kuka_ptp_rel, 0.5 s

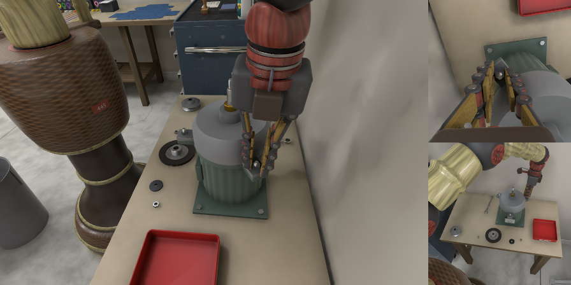R joints 5 49 18 57 3 60 63, 774 -49 899, -7 5 -100, -93 -35 5, 17. Torso joints 254. Camera 881 -316 1191, -45 60 -66, 83 55 -6

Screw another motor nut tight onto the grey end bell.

PTP_REL {A1 0.07, A2 -0.67, A3 -0.33, A4 0.11, A5 -0.03, A6 0.87, A7 0.03}
GRIP(18.7)
